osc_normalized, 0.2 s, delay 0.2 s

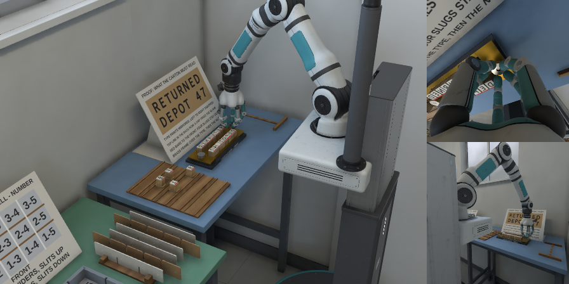R 530 -192 63, 0 0 -100, -100 -1 0, 21, tips 0 -19 147, 17 -6 146, 11 15 147, -11 15 147, -23 -12 149. Base. Camera -392 1678 1220, 41 -76 -51, -88 -47 -1

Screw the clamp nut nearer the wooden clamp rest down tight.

[0.000, -0.001, 0.003, 0.000, 0.003, 0.623, 0.82, 0.000, -0.007, 0.011, 0.006, 0.001, 0.004, 0.002, 0.008, 0.005, -0.008, 0.005, 0.005, -0.003, 0.000, 0.005, 0.000, 0.000, 0.000]
